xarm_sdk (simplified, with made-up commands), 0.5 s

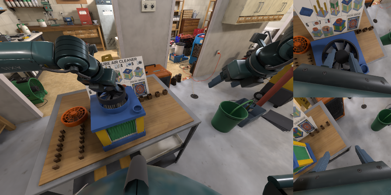R 421 -316 330, 54 0 -84, -2 -100 -1, 80. L 476 122 294, 55 -10 -83, -18 -98 0, 41. Base. Head -4 41. Camera 113 -6 550, 75 -5 -66, -7 -100 0
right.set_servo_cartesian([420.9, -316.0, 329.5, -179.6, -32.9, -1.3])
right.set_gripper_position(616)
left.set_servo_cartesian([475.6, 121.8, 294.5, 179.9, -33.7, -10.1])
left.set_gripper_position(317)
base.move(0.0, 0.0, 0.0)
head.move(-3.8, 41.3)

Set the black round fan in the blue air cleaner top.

right.set_servo_cartesian([420.7, -315.7, 329.6, -179.6, -32.9, -1.3])
left.set_servo_cartesian([472.6, 117.0, 290.4, 179.7, -33.5, -10.3])
left.set_gripper_position(271)
base.move(0.1, -0.1, 0.0)
